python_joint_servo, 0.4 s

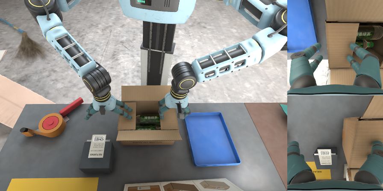R joints 79 26 -107 85 -98 68 137, 481 -97 153, -1 1 -100, -26 97 1, 112, tips 19 -89 117, 19 90 116, -19 90 116, -19 -88 117. L joints 84 45 -112 110 -104 66 -6, 411 160 168, 0 -1 -100, 27 -96 1, 69, tips 19 43 131, 19 -42 131, -19 -42 131, -19 40 131. Torso joints 840. Base. Camera 781 128 739, -59 -15 -79, -25 97 1
right.servo_j([1.387, 0.454, -1.867, 1.481, -1.705, 1.180, 2.384])
right.gripper.move(0.112)
right.move_thumb(0.019, -0.089, 0.117)
right.move_index(0.019, 0.090, 0.116)
right.move_middle(-0.019, 0.090, 0.116)
right.move_ring(-0.019, -0.088, 0.117)
left.servo_j([1.459, 0.788, -1.952, 1.914, -1.812, 1.155, -0.112])
left.gripper.move(0.069)
left.move_thumb(0.019, 0.043, 0.131)
left.move_index(0.019, -0.042, 0.131)
left.move_middle(-0.019, -0.042, 0.131)
left.move_ring(-0.019, 0.040, 0.131)
torso.move(0.840)
base.move(0.000, 0.000, 0.000)

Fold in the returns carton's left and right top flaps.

right.servo_j([1.387, 0.450, -1.870, 1.483, -1.711, 1.182, 2.391])
right.move_middle(-0.019, 0.092, 0.115)
right.move_ring(-0.019, -0.089, 0.117)
left.servo_j([1.454, 0.770, -1.952, 1.907, -1.821, 1.162, -0.099])
left.gripper.move(0.067)
left.move_thumb(0.019, 0.042, 0.131)
left.move_ring(-0.019, 0.045, 0.131)
